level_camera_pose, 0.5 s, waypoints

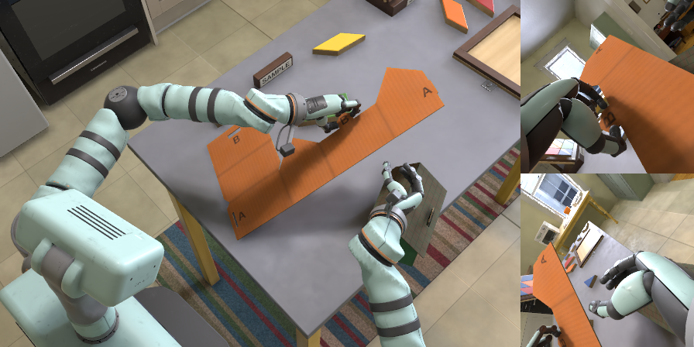R 194 897 564, -15 7 99, 87 48 10, 29, tips 12 18 105, 18 60 105, 3 60 105. L 113 931 707, 53 84 16, -80 55 -24, 19, tips 14 -17 91, 14 -60 91, 5 -37 55. Base. Camera 1115, -6 85 53, 100 7 0
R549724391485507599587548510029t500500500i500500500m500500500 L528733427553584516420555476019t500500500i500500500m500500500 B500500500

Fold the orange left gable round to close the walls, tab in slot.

R548724391486506599587548510029 L528732425554583514420556480004t500497499i500504499
